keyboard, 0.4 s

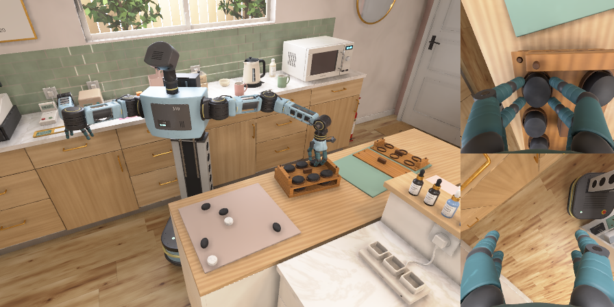R -894 735 1386, 0 100 0, 99 0 -16, 112, tips 19 -66 131, 19 66 131, -19 66 131, -19 -66 131. L 421 832 1195, 0 100 0, 25 0 -97, 36, tips 19 26 131, 19 -26 131, -19 -26 131, -19 26 131. Base. Camera 916, -2 54 84, 100 4 0

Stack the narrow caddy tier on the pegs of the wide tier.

L> z8 thumb 0 2 0 index 0 -2 0 middle 0 -2 0 ring 0 2 0
